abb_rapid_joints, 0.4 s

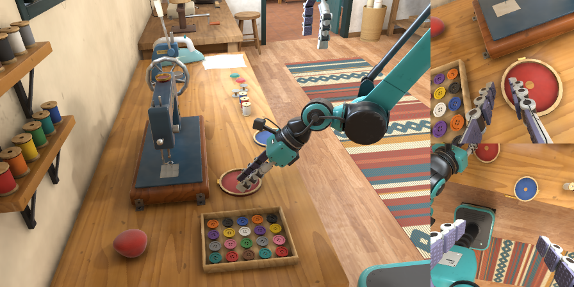R joints 11 6 103 0 90 -11, 488 -258 347, 0 0 -100, 0 -100 0, 116. L joints -26 55 150 -15 50 22, 701 -85 51, 66 -10 -74, -16 -99 -1, 26. Torso joints 160. Camera 784 621 611, -2 -85 -53, -100 6 -7
T_ROB_R: MoveAbsJ [10.7,6.3,103.0,0.1,89.7,-10.6], vmax, fine, tool0;
T_ROB_R: g_MoveTo 116.0;
T_ROB_L: MoveAbsJ [-25.9,55.2,150.5,-15.4,50.1,22.3], vmax, fine, tool0;
T_ROB_L: g_MoveTo 26.4;
Set_torso [159.7];

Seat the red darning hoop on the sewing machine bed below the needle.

T_ROB_L: MoveAbsJ [-25.7,56.4,151.3,-14.7,49.8,22.1], vmax, fine, tool0;
